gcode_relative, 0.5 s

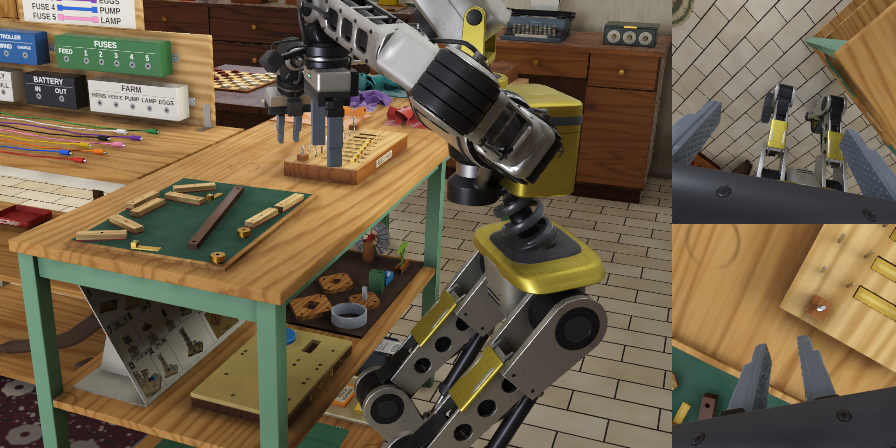R 279 -555 871, 3 -27 -96, -99 -11 1, 26. L 333 160 1041, 0 0 -100, 0 -100 0, 110. Base. Camera 571 1342 1371, -20 -92 -35, -98 21 1

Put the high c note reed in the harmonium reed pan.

T1 G91 G1 X120.6 Y76.3 Z-4.1 A-2.3 B-0.2 C-27.6 S25.8
